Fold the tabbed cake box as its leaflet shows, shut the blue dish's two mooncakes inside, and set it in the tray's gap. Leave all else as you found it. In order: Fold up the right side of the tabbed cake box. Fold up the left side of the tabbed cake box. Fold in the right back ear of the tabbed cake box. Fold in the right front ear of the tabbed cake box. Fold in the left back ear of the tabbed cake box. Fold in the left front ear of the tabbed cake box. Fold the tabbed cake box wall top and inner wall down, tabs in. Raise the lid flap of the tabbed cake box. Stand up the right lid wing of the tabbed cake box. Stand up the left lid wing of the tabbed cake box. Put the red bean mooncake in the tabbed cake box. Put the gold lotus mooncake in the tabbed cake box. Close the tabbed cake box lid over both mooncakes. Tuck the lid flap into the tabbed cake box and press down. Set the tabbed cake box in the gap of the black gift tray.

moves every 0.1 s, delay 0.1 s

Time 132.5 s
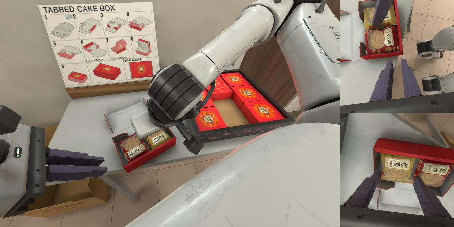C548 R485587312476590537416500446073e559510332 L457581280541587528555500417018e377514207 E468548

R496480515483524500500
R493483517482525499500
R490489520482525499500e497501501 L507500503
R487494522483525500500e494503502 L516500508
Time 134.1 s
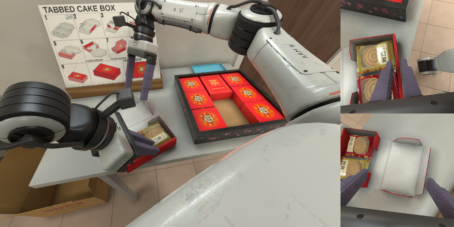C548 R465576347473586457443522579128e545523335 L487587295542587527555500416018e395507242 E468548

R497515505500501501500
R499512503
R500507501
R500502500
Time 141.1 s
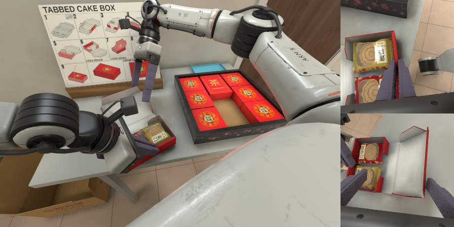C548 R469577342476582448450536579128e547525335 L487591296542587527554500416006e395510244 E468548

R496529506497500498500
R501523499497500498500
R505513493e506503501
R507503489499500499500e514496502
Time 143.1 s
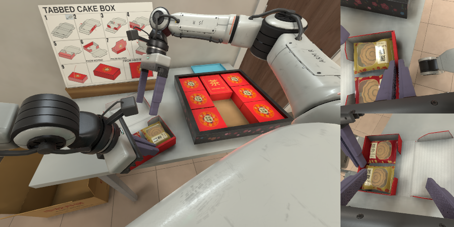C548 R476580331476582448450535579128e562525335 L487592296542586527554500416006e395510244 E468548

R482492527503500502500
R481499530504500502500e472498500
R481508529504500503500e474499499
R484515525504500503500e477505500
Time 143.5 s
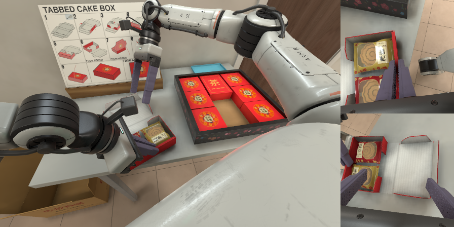C548 R468577343474583451448531580128e551524336 L487591296542586527554500416006e395510244 E468548

R491522516502501501500
R496526505499501499500
R500524499496500497500
R503520495494500496500
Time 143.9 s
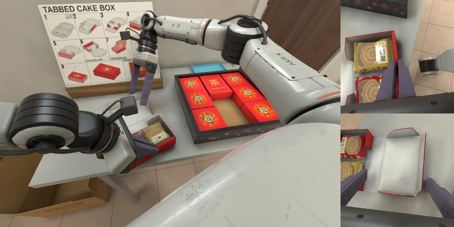C548 R465587348474583451448530580128e543528335 L487591296542586527554500416006e395510244 E468548

R505513494493500496500
R505506494494500496500
R504501493496500497500
R505499491
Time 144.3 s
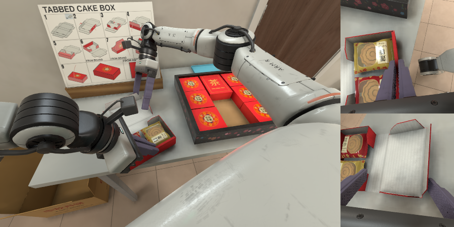C548 R467591346478580444451540577128e539533335 L487591296542587527554500416006e395510244 E468548

R505498492
R504495494
R504488493
R504482492
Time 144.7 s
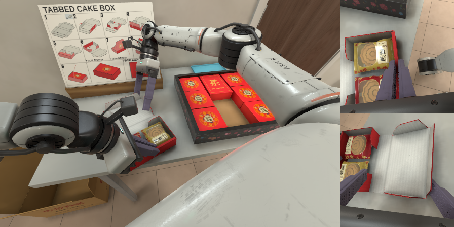C548 R468590344478580444451540577128e542532335 L487591295543586526554499416006e395510244 E468548

R506479489
R507477487
R509478485
R511483483501500500500
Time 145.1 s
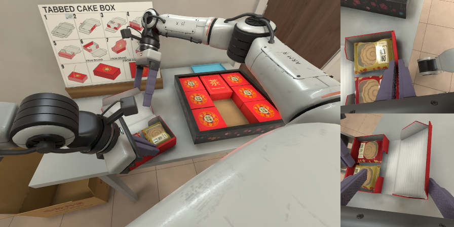C548 R471580339478580444451541577128e547527336 L487591296543586527554499416006e395510244 E468548

R514497479503500502500e532492499
R515508477504500503500
R510508484
R503503495500499501500
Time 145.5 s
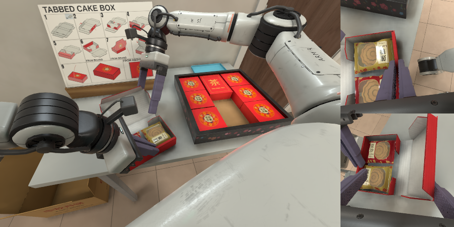C548 R477580330476582448450535579128e560524335 L487591296542586527554500416006e395510244 E468548

hold
R500500500
hold
hold
hold
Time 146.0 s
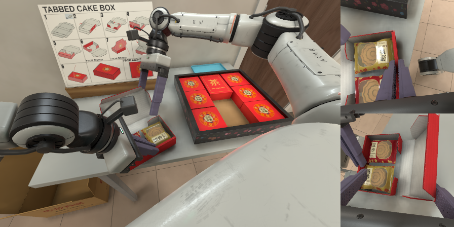C548 R477580330476582448449535578128e562525335 L487591296542586527554500416006e395510244 E468548

hold
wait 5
R506513490501500500500
R512526482502500501500
R512529483
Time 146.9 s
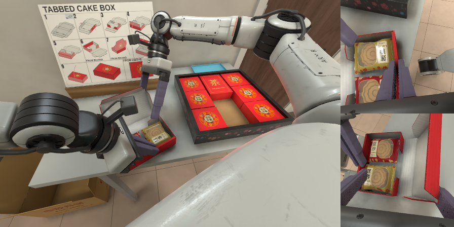C548 R479584327476582449449534579128e564525335 L487591296542586527554500416006e396510244 E468548

R509525486
R507515489
R506504491
R505495494
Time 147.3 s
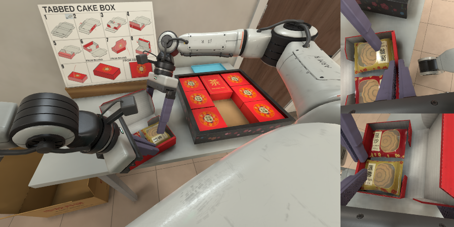C548 R482592321475583449449533579128e570530334 L487591296542586527554500416006e395510244 E468548

R504491493
R505491492501500501500
R506494491503500502500
R505497493502499501500
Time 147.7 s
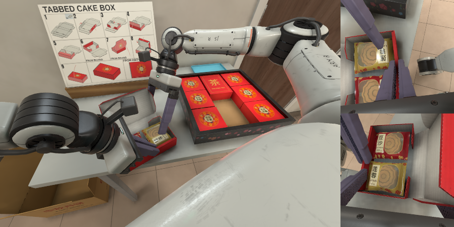C548 R484589319473583452449530581128e574528333 L487591295543586526553499415006e395510244 E468548

hold
R501501497
hold
hold
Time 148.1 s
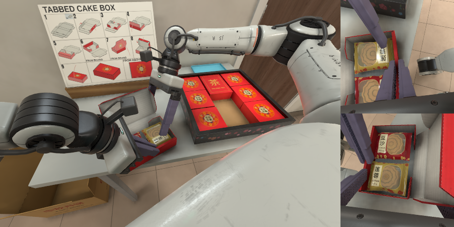C548 R484588318472584454448527581128e576528332 L487591295543586526553499415006e395510244 E468548

hold
R504502493503499502500
R507503489507499504500
R508503488507499504500
R507505489505499503500
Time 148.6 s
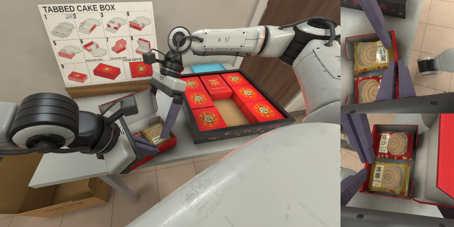C548 R485589317468586459447520583128e580528331 L487591295543586526553499415006e395510244 E468548

R506507491506500504500e515498493
R506508492509500505500
R505512492509499504500
R504516494506498503489
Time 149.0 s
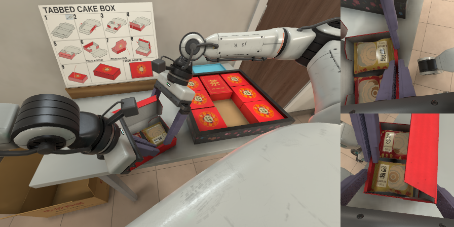C548 R487589314461587469447506585127e588527328 L487592295542587527553500415006e395510244 E468548

R502518497504498501500
R501519499504499500500
R499518502
hold
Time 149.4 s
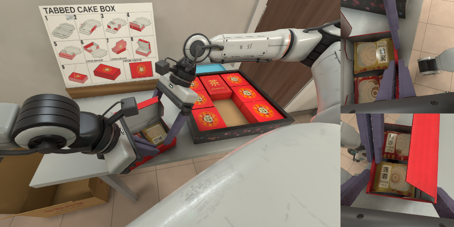C548 R487589313460587470446504584117e589528327 L487592296543586527553500415006e395510245 E468548

hold
hold
hold
R500509501503500499500
R500502501500500497512
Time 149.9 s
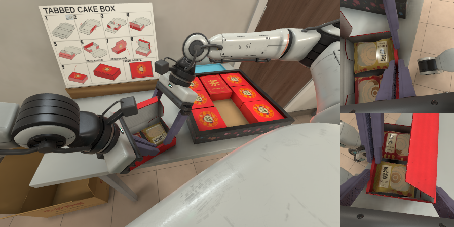C548 R487589313460587469446505584117e589528328 L487592296543586527554500416006e395510244 E468548

R500500500500500499500
hold
hold
hold
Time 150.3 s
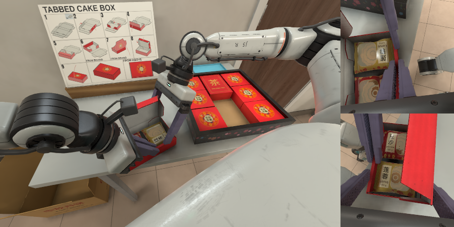C548 R488589313463587468446508584116e587527328 L487591296543586527553500415006e395510244 E468548

hold
hold
hold
hold
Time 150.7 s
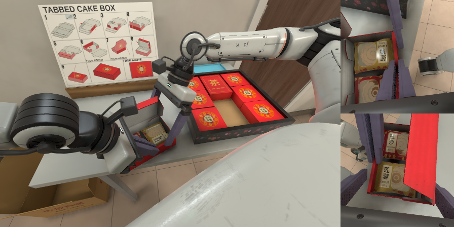C548 R488589313463587468446507584128e588527328 L487592296542586527554500416006e395510244 E468548

R502501498
R503503497501500500500
R502508497503500501500
R501511498503500502500
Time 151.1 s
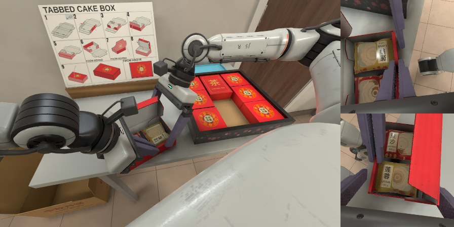C548 R488590312462588470446505584128e588527327 L487592296542586527554500416006e395510244 E468548

R501509499503500502500
R501506499503500502488
R500504501
R499502503
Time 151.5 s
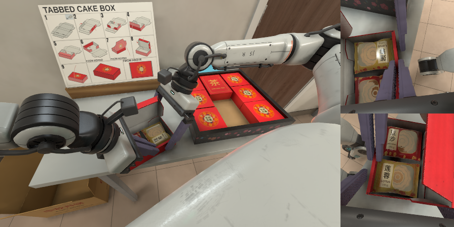C548 R488593312458587475446499584128e591529326 L487592296542586527554500416006e395510244 E468548

hold
R500501500
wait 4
L500500500500500500511
hold
hold
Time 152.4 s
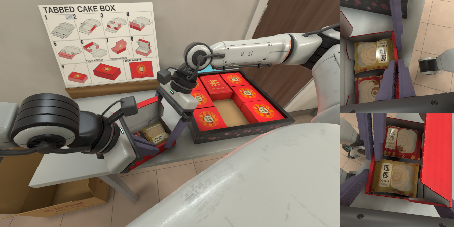C548 R488593313459587475446499584119e590529326 L487592296542586527554500416006e395510244 E468548

hold
hold
hold
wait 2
L500498500
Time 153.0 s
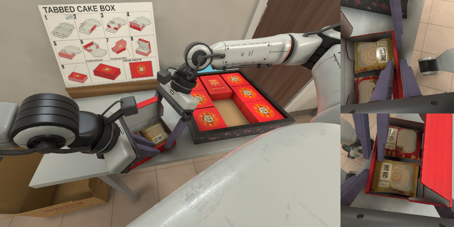C548 R488593313459587475446499584119e591529326 L487592296542586527554500416017e395510244 E468548

L499493499
L497481496500500500536
L496466490
L494456487497500500540
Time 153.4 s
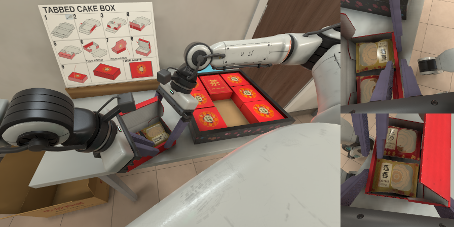C548 R488593313459587475446499584119e591529326 L486587295542586527554500416017e395508242 E468548

L492453491493500498540e492489482
L490452497489501495540e494496488
L489452500486501494528
L487454507484501493500
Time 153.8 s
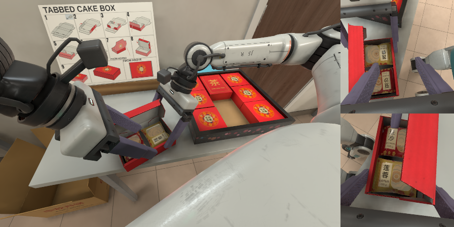C548 R488593313459587475446499584119e590529326 L483567291545587519554491416088e391503235 E468548

L483460517483501492500
L478474527483501492500
L475490536483501493500
L477509536486501495500
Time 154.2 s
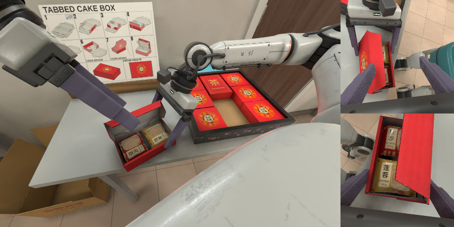C548 R488593313459587475446499584119e590529326 L475550298555583497550464421096e394507240 E468548

L483529527492500497500
L490543516497499499500
L496549505e496521505
L503540496500500501497e493513497
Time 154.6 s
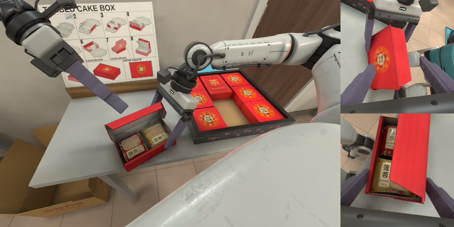C548 R488593313459587475446499584119e591529326 L468559309560578485546450427096e399516251 E468548

L507520489500500501497
L509506486
L508503487
L506504490499500499497
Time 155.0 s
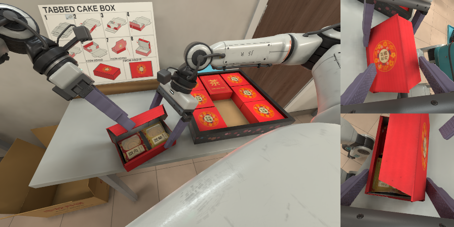C548 R488593313459587475446499584119e590529326 L470570306560579484547450427093e396520249 E468548

L504504493498500498500
L503503496496500497492
L501503499495500497500
L500504501495500497496
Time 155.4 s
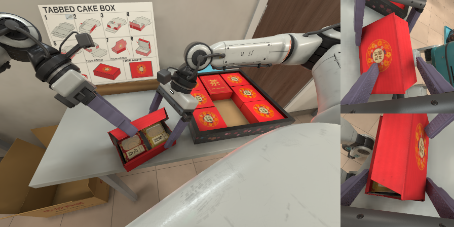C548 R488593313459587475446499584119e591529326 L472572302562577482546447429082e395522248 E468548

L500504500
L500503499498500499500
hold
L500501500500500500500
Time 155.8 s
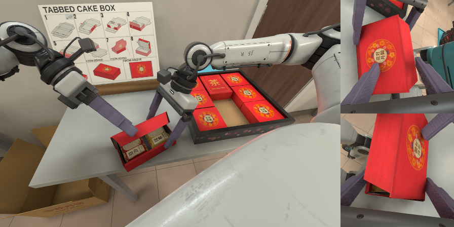C548 R488593313459587475446499584119e590529326 L472573302564574478544442432078e396524249 E468548

hold
hold
hold
L501504499506500504495
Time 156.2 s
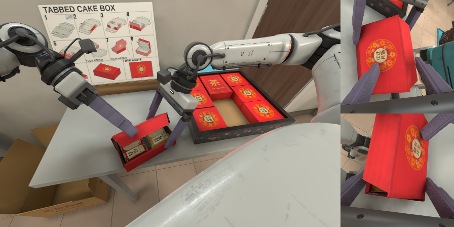C548 R488593313459587475446499584119e590529326 L472573302564574478544442431078e396524249 E468548

L502507498513500508489
L502508497515500509500
L501508498514500509483
L500507500512500508500
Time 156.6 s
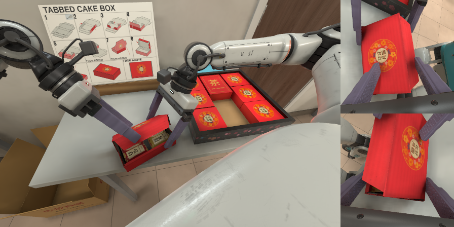C548 R488593313459587474446499584119e590529326 L473576301555583493550461423064e393520245 E468548

L500507500511500507495
L500506500509500506500
L500506500508500506497
L499506501507500505500
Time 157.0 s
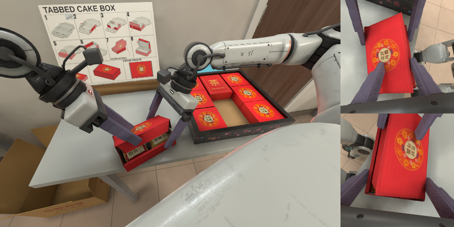C548 R488593313459587475446499584119e590529326 L473579301546589507553479418053e391515242 E468548

L499505500507500505500e501490496
L500506500509500506500e502486495
L501509498510500507500
L501510498512500508500
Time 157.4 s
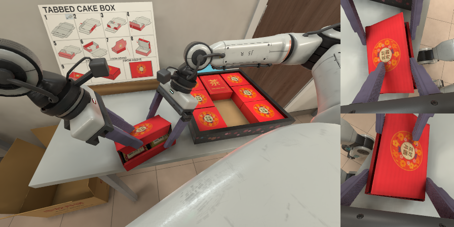C548 R488593313459587475447499585119e590529327 L474581300539590518554494416054e391510239 E468548

L501510498513500509500
L500510499512500508500
L501509499509500506508
L501505497500500501500
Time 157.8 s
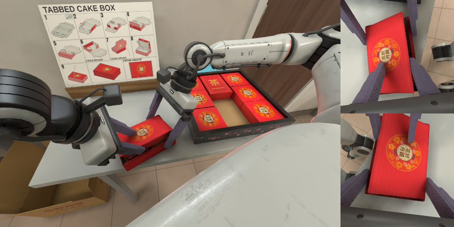C548 R488593313459588475447499585119e590529326 L474585299528589535553516417053e393504238 E468548

L502502496491500495514
L502501496486500491500e494515502
L503501496485500491500
L502501498491500494500
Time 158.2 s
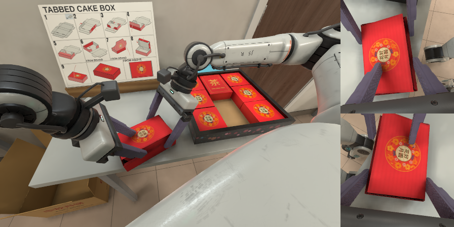C548 R488593313459587475446499584118e591529326 L475586298535591524554502416068e393506239 E468548

hold
L501500499499500499500
hold
hold
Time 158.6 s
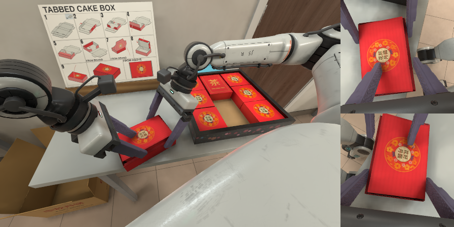C548 R488593313459587475446499584118e591529326 L475586297538591519554495416068e392509239 E468548

hold
L499499488504500495500
L498498476509500490500
L497498472511499488500
L499499474511500488500
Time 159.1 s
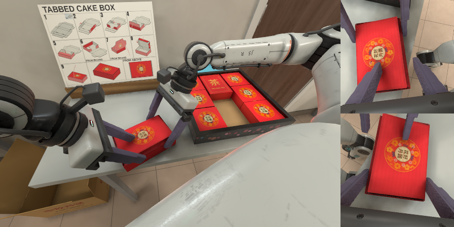C548 R488593313459587474446499584119e590529326 L475585292545586525554497416068e386511231 E468548

L501502480510500489500
L501506486507500490500
L501509492503500494500
L501511495499500498500
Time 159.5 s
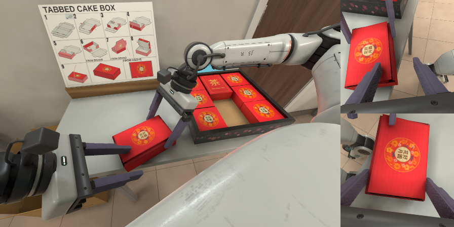C548 R488593313459587474446499584119e590529326 L475585284558572539554502416068e377520214 E468548

L500512498e500502504
L499514499e501501506
L499514500
L499515499
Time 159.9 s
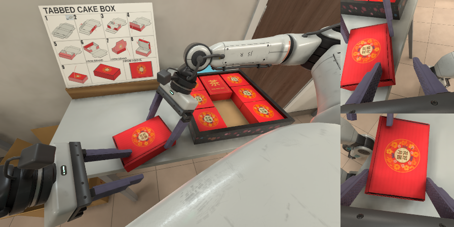C548 R488593313459587474446499584119e590529327 L475588283560569540554502416068e376523213 E468548

L499514499
hold
L499513499
hold
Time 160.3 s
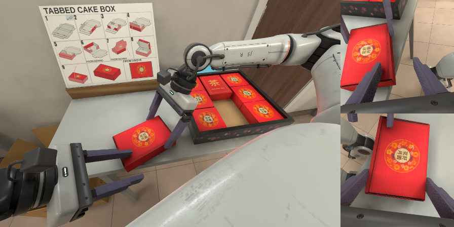C548 R488593313459587474446499584119e590529327 L475589283560569541554504416068e376523213 E468548

hold
L499514499
L499516499
L499516498
hold
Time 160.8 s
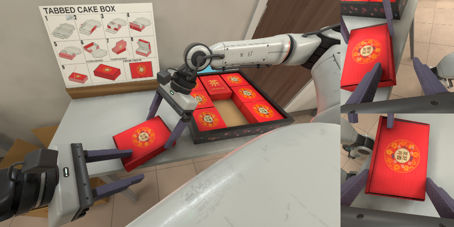C548 R488593313459587474446499584119e590529327 L475589284560568542554504416068e375524213 E468548

hold
hold
R499501501500500500509
hold
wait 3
